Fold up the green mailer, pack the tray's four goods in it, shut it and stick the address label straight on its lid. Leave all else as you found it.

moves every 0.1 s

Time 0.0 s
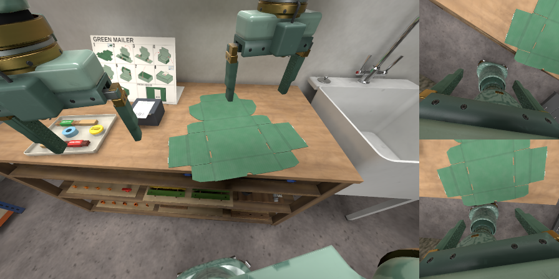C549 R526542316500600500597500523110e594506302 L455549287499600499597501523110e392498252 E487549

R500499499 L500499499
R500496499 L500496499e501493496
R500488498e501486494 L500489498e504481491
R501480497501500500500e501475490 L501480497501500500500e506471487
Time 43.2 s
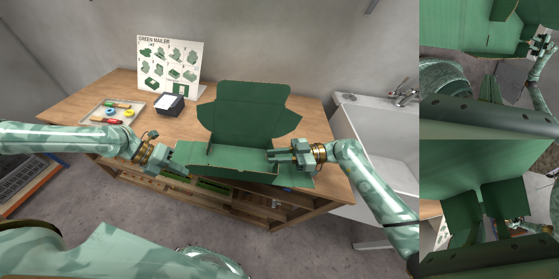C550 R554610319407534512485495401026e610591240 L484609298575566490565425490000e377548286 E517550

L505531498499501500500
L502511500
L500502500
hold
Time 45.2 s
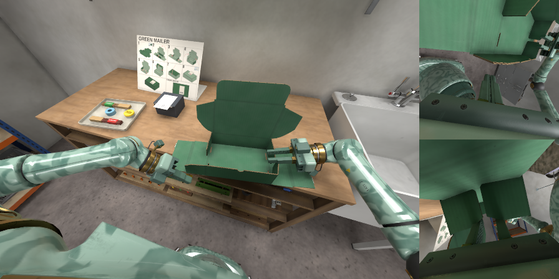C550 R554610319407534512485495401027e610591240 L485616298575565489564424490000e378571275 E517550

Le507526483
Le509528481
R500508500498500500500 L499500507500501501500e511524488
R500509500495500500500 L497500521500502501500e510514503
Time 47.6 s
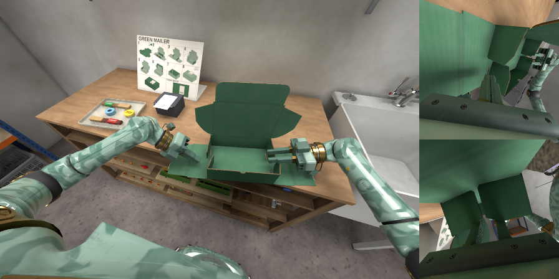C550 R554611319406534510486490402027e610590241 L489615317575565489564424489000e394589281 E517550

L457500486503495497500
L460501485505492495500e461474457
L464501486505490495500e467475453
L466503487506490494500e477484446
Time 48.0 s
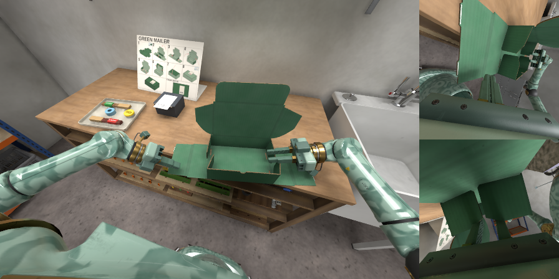C550 R554611319406534510486490402027e610591241 L472615311580560503560421491000e377577263 E517550

L467505487506490494500e489497439
L471515486506489494500
L478528486506487494500
L487536493507486493500
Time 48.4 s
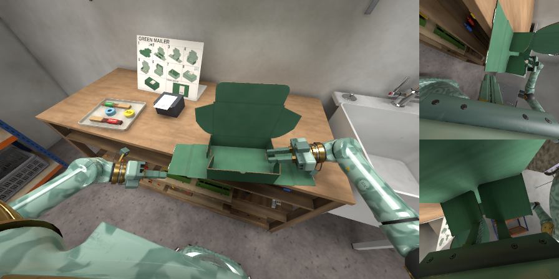C550 R554611319406534510486490402027e610591242 L461624305583551523554416493000e377580236 E517550

L497538503507486493500
L508527519506489495500
L515512533504492497500
L513503529502495498500
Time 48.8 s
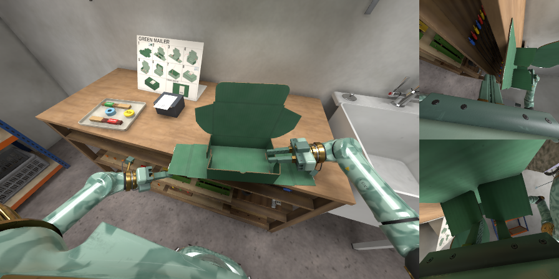C550 R554611319406534510486490402027e609591242 L465633314582542539548413493000e389594228 E517550

L505500513
hold
L500500501
L501500501
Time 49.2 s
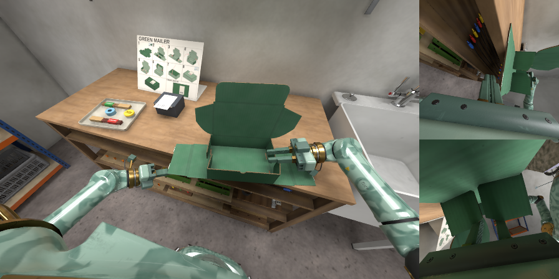C550 R554611319406534510486490402027e609591242 L465633316582542539548412494000e390595231 E517550

L502490494500497500500e500497489
R499510499 L504475484500493500500e500492474
R499511499 L511462488500493500500e499493482
L520455502500497500530e499501505
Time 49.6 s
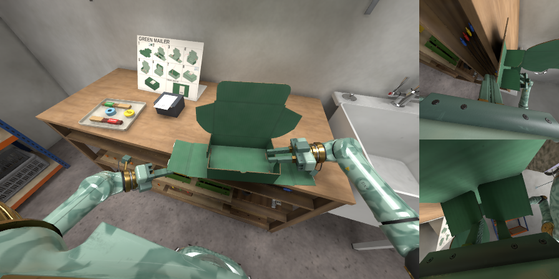C550 R554611320406534511485491402027e610591242 L468620312578542546548412497002e390593224 E517550

L528460515
L535472523500500500536
L541481528
L544485530e535531547
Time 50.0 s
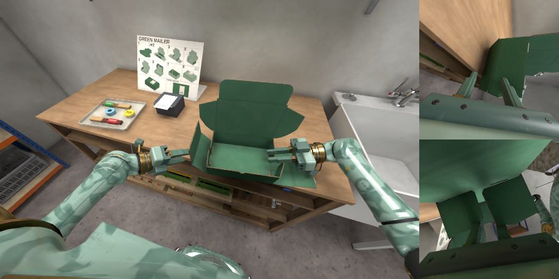C550 R554611320406534511485491401026e609591242 L483609321578542546548413497053e395601239 E517550

L540489525500500497500
L535492517500499493500
L531495511500499490500
L530495510500499490510
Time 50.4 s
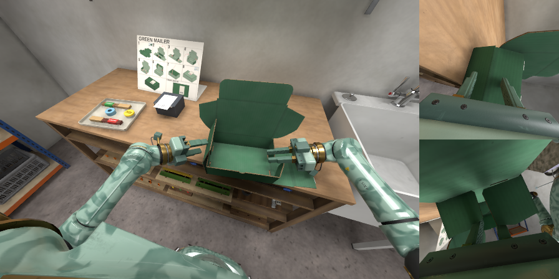C550 R554611320406534511485491401027e609591242 L498605328582533547538408497054e409610249 E517550

L526498507500500503500
L520503502501500521500e529508526
L514508500502500533500e531505535
L511512500502499537493e534502541
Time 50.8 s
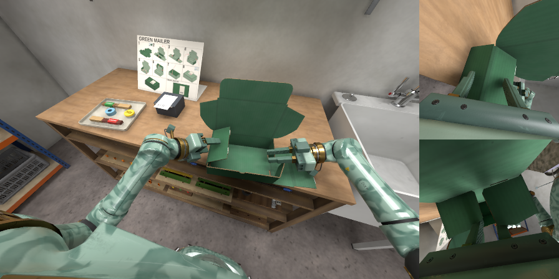C550 R554611320406534511485491402027e610591242 L506607329568556548565424495063e421614259 E517550

L508515501503499538500e539499539
L504516502503500538484
L501517501502500536500
L498517501501500534500
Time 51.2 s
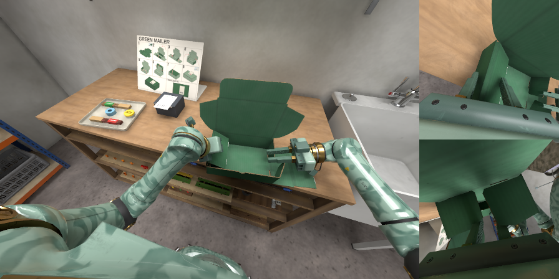C550 R554611320406534511485491401027e609591242 L507612329531580552594468494047e438613272 E517550

L498518500501500533497
L495519501502500534504
L492518501501500532500
L489519502501500530500
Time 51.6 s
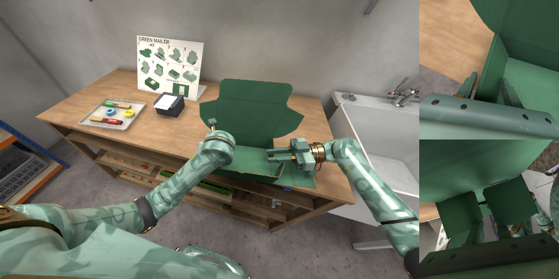C550 R554611320406533511486491401027e609591242 L505617329494583555599511493052e454612272 E517550

L489517502500500521500
L491514502499500511460
L492511502498500505460
L493510502498499504490
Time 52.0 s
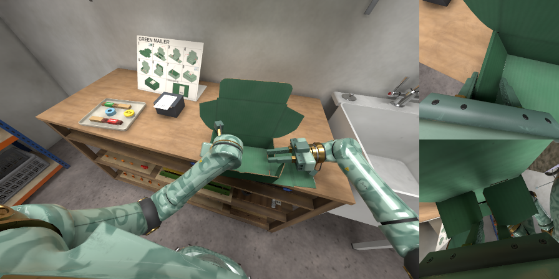C550 R554611320406533511485492401027e609591242 L505618329487582556598521493049e457612272 E517550

L493510502498499505490
L493511502498499506490
L492511503498498502490
L492510503498498495500
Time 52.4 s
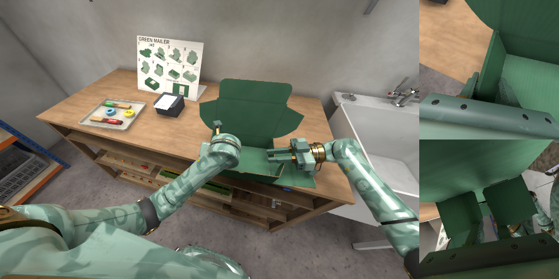C550 R554611320406533511485492401027e609591242 L504618329490583555598517492044e456612272 E517550

L493510503499498494490
L493507503500498499460
L494506502
L496506502500498504500
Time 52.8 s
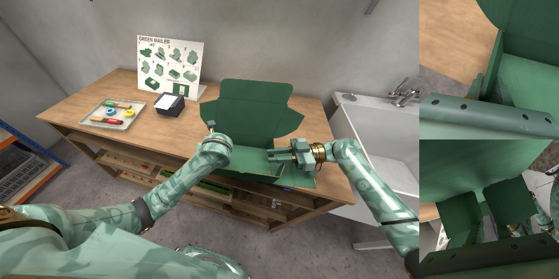C550 R554611320406533511485491401027e609591242 L504619329497584554599510491028e452613272 E517550

hold
hold
hold
hold
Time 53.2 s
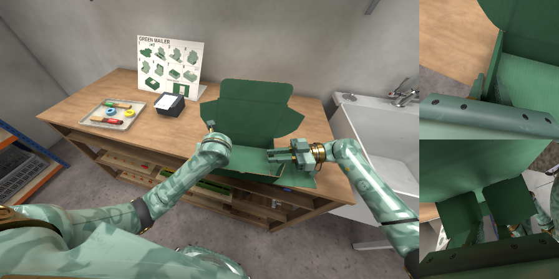C550 R554611320406533511485491401027e610591242 L503619329497584554599510491025e452613272 E517550

L499507502
hold
hold
hold
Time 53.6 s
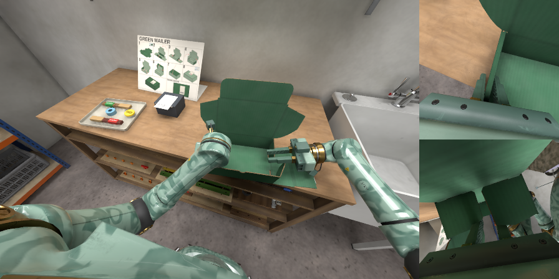C550 R554611320406534511485491402027e610591242 L503619329496584554599510490016e452613272 E517550

L503507500500499504500
L504507499500502504500
L504507499500503504500
L504506498500503504500
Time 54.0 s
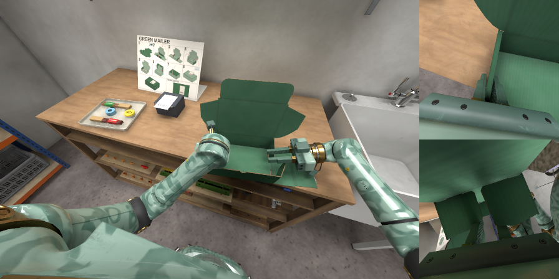C550 R554611320406534511485491401027e610591242 L503619328499584554598510486014e450613272 E517550

hold
hold
L500509498500499505508
L499511498
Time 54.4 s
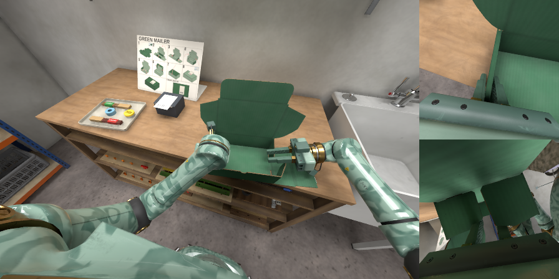C550 R554611320406533511485491401027e609591242 L503619328499583555598511485016e449613272 E517550

L498515498500499504508
L499519498
L499519499499499502508
L499520499499499500500e487499504
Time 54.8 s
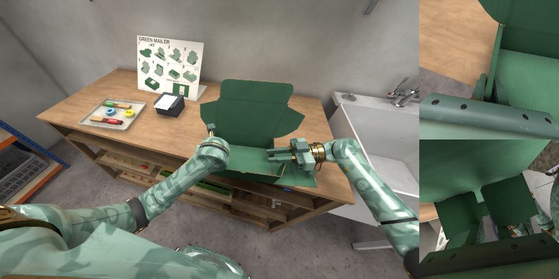C550 R554611320406533511485492401028e609591242 L503621328499584554598511485017e448613272 E517550

L499519500500499497500e480499507
L499518501501500495500e475498507
L499516502502500496500e474498507
Le476498507
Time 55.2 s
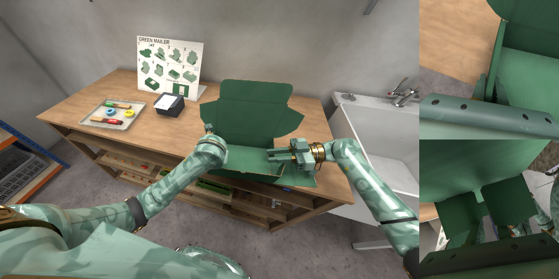C550 R554611320406533511485492401028e609591242 L503623327502587550599505486016e447613273 E517550

hold
hold
hold
hold
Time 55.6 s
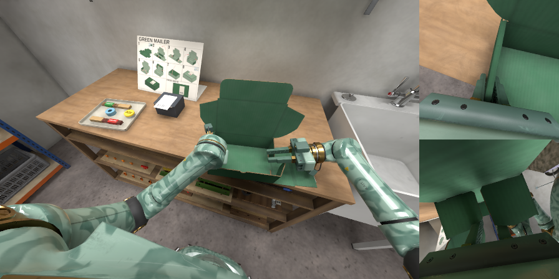C550 R554611320406533511485492401028e609591242 L503623327502587550599505486016e447613273 E517550

hold
R498512498493499500500 L497513503
R498513498491499500500 L497512503
hold
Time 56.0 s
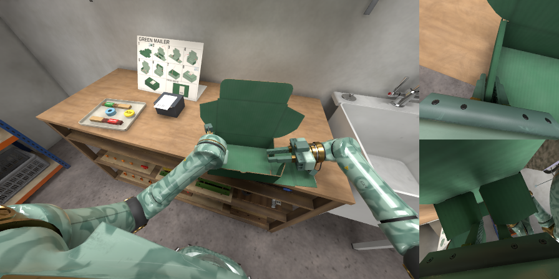C550 R554611320406533510486488402027e609590243 L503623327502587550599505486016e447613273 E517550

hold
R499514498495500499500
L498511503505501499500
hold
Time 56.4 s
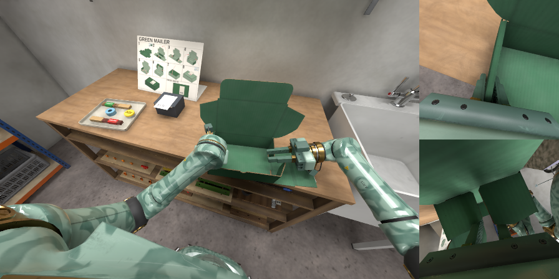C550 R554611320406533510485487402027e609590243 L503623327503587550599505487016e447613273 E517550

hold
L497512503
hold
hold
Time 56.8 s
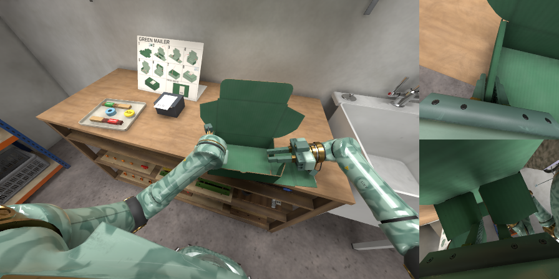C550 R554611320406533510485487402027e609590243 L503622327503586550599505487016e447613273 E517550

L498507500504501501490
L499504498505501502500
L500503498505501502488
L500503500
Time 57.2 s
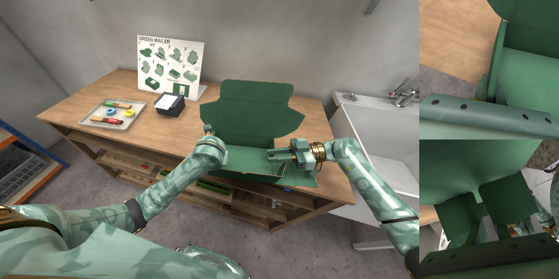C550 R554611320406533510485487402027e610590242 L503622326504587550599503486010e447613271 E517550

hold
hold
L500503500505500501506
L500503500504500499500
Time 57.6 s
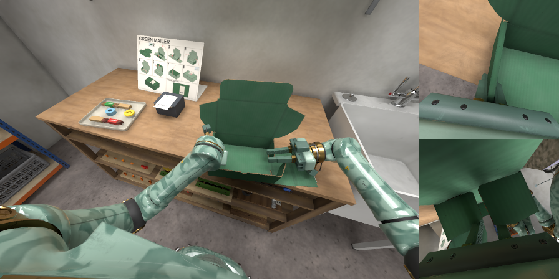C550 R554611320406533510485487402027e610590242 L503622326506587550599501486010e446613271 E517550

L500505500
L500508501
L500511502
L500514503
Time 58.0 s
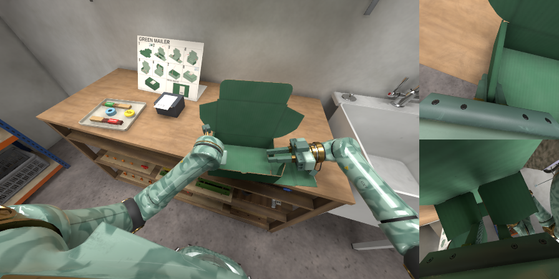C550 R554611320406533510485487402028e609590243 L503622326506586550599501487010e445613272 E517550

L500515503
hold
hold
R500505495484498501500
R501497492475497503519
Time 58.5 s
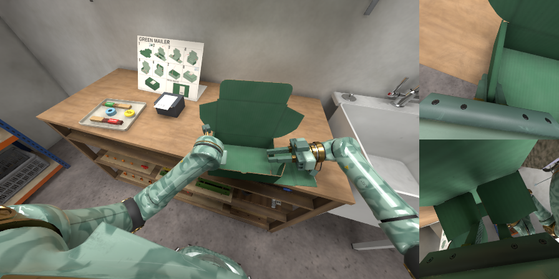C550 R554610320406533507486480403028e610589244 L503622326506586550599501487010e445613272 E517550

R500494487478497503500
R499494485487499502539
R497497482498499500500 L500515503502501501500
R499502482507500499535
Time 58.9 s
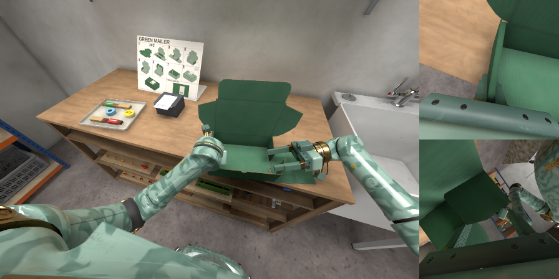C550 R554607312405532499488463408083e614587241 L503622326506586551599501487010e444613272 E517550

R499507488514500498500
R501512495518500497500
R500514500520500497500
R500514503520500497500
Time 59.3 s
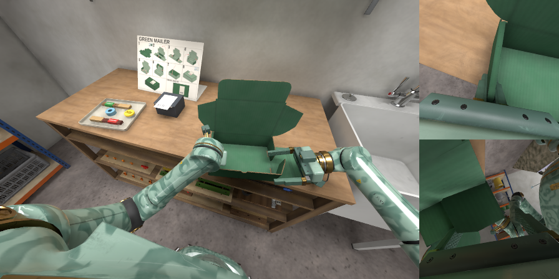C550 R553610308406534508487490401110e614591232 L503622326506585552599501487010e444613272 E517550

R501510505513500498500
R501505507504500499490
R501502509e495502507
R500501508499499500491
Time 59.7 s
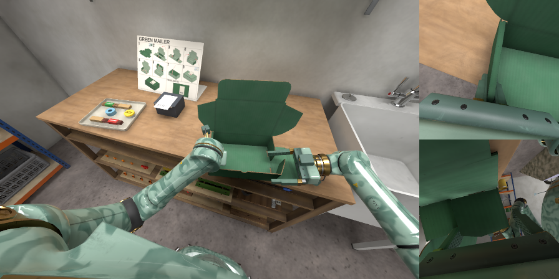C550 R554612310407534512488502401099e612593232 L503622326506585552599501488010e444613272 E517550

R501501506
hold
hold
R501498505502499500500 L500512501501500501500
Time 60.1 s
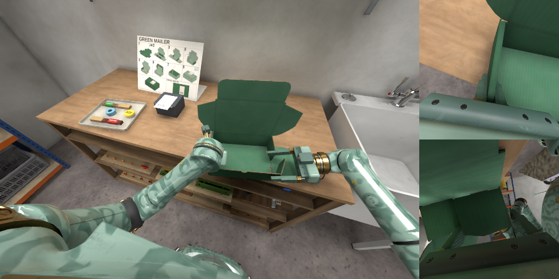C550 R554612311407535512488502401090e612593233 L503622326506585552599501488010e444613272 E517550

R502495506504497500516 L500509500501499501500
R501499504499497500500 L500506499501498501500
R501506502493499501500 L500504498501498501500
R501507503 L500503498
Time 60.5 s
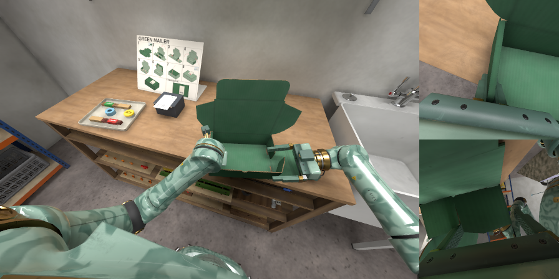C550 R554611312406534509491502400106e611592235 L503622325504586551600501491010e446614269 E517550

R501507504496500500488
hold
R500505502
hold
hold
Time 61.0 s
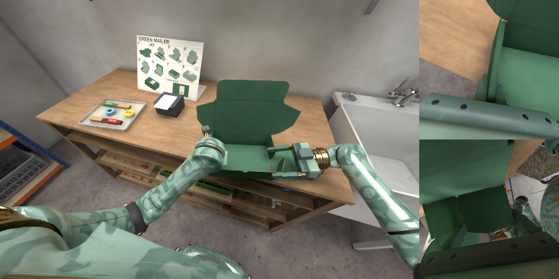C550 R555611314406534509491501400094e611592237 L503622325504586550600501491010e447614269 E517550

hold
R501506499496498500500 L500499500504498501510
R502506499495495500500 L500496499504495501506
R502505498 L500498499
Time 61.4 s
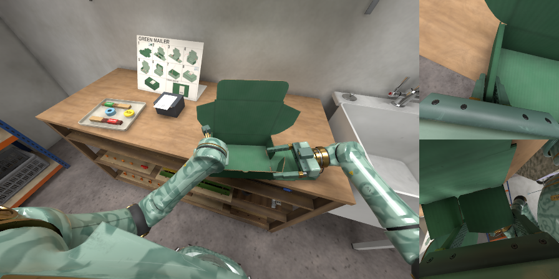C550 R555612313406534504495499400094e611591239 L503621324501585552600501496016e449614268 E517550

R501505499
R500505501
R500505502
hold
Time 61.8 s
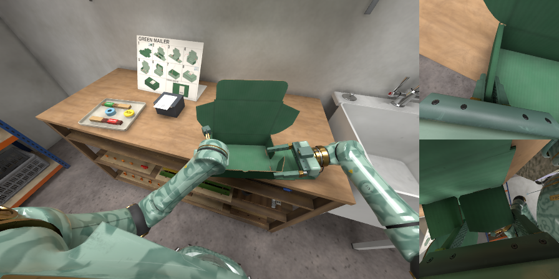C550 R555612314406534504496499400093e610591240 L503621324501585553600502496016e449614268 E517550

R499505501497500499493
hold
hold
R500505499497500500500
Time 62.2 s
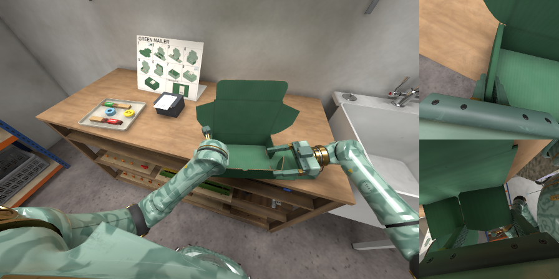C550 R555612314406534504496499400087e610590240 L503621324501585553600502496016e449614267 E517550

hold
hold
L499501501500500500497
hold
hold
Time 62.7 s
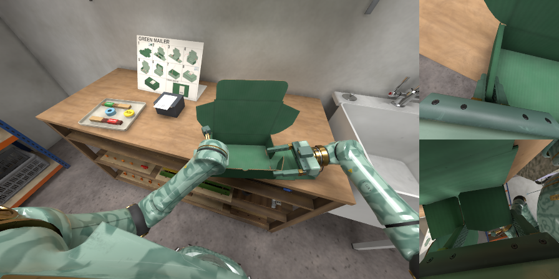C550 R555612314406534504496499400087e610590240 L503621324501585553600502496014e449614267 E517550

L500501500500500500497
hold
L501501500500500500497
hold
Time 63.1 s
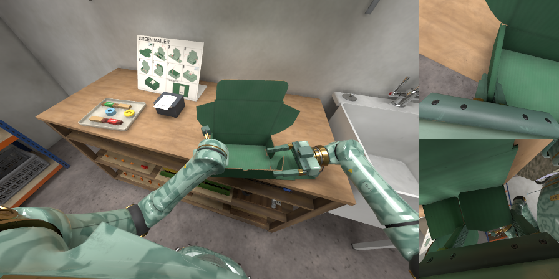C550 R555612314406534504496499400087e610590240 L503621324501585553600501496010e449614267 E517550

hold
L500503500
L500506499500499502500e497500503
L500510499
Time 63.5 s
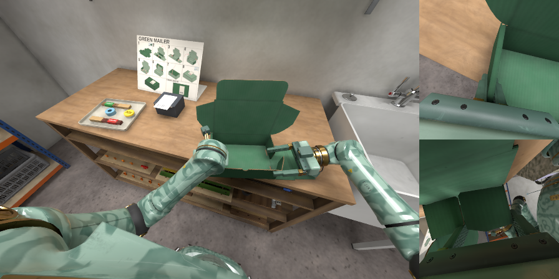C550 R555612314406534504496499400087e610590240 L503621324502585553600501496010e448614268 E517550

L500513501500499502500
L500516501
R500505500 L500518502
L500518503
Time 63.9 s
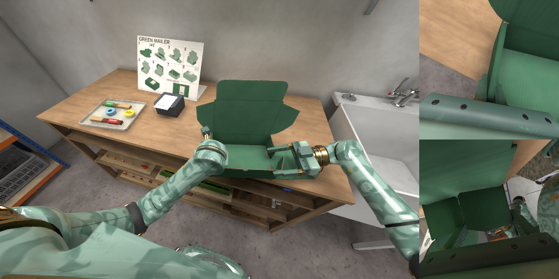C550 R555612315406534504496499400087e610591241 L503622325502585553600500496010e448614269 E517550

hold
hold
hold
L500506501502499502503
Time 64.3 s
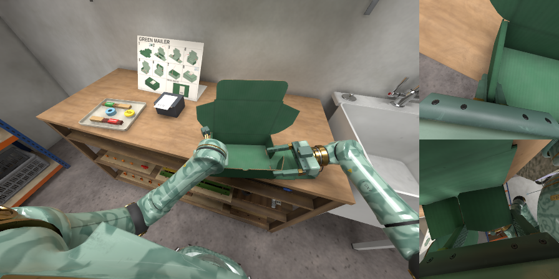C550 R555612315406534504496499400087e610591241 L503622325502586551600500496010e448614269 E517550

L499499499
L499497499
hold
L500503501
